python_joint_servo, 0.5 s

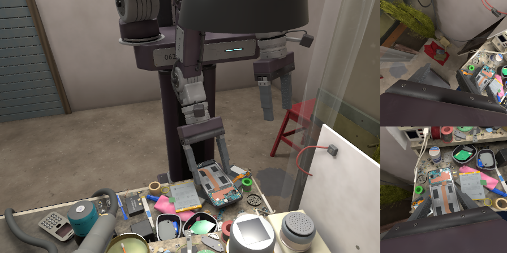R joints -20 65 126 7 -42 6, 439 -70 39, 51 10 -85, 15 -99 -3, 77. L joints -18 30 134 -60 12 -76, 380 134 168, 22 12 -97, 47 -88 0, 78. Torso joints 716. Camera 909 -226 504, -83 18 -53, 24 97 -4
right.servo_j([-0.355, 1.126, 2.196, 0.122, -0.729, 0.100])
right.gripper.move(0.077)
left.servo_j([-0.310, 0.524, 2.334, -1.046, 0.208, -1.325])
left.gripper.move(0.078)
torso.move(0.716)

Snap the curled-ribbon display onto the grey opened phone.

right.servo_j([-0.381, 1.146, 2.175, 0.144, -0.727, 0.105])
right.gripper.move(0.066)
